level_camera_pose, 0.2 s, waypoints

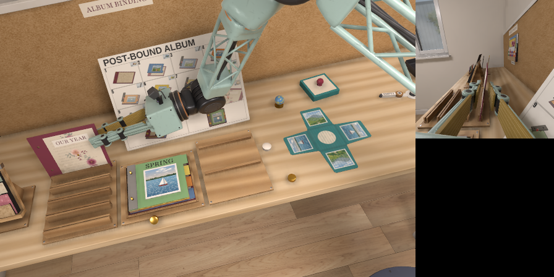R -386 658 595, -96 17 -24, -21 22 95, 22. Base. Camera 778, -8 76 65, 99 11 0
R403664399404517476479522595022 B500500500

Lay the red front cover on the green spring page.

R403664399404517477481522596022 B501500500
